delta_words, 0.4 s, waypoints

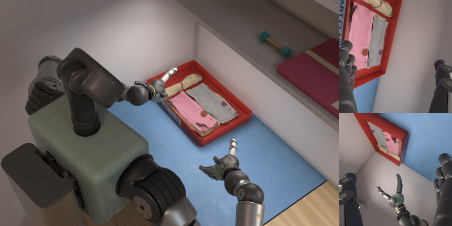R 186 1119 843, -9 54 83, -64 61 -47, 126, tips 0 -76 145, 23 74 147, 0 74 147, -23 74 147. L 6 1101 1193, 50 47 72, 28 -88 38, 126, tips 0 75 145, 23 -74 147, 0 -74 147, -23 -74 146. Base. Camera 1349, 0 73 69, 100 -1 0

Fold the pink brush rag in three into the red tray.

done
